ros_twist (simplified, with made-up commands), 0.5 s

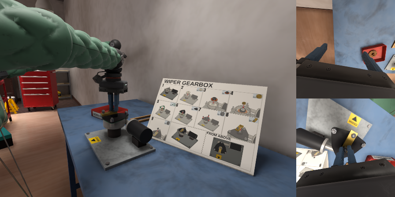R 657 -295 999, 0 0 -100, -75 67 0, 12. L 809 275 1124, 0 0 -100, 0 -100 0, 110. Camera 518 -903 1183, 44 87 -22, 90 -44 3

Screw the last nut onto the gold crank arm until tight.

right_twist: {linear: {x: -0.001, y: 0.000, z: -0.001}, angular: {x: 0.00, y: 0.00, z: -2.01}}
right_gripper: {position: 0.007}
left_twist: {linear: {x: 0.000, y: 0.000, z: 0.000}, angular: {x: 0.00, y: 0.00, z: 0.00}}
left_gripper: {position: 0.110}
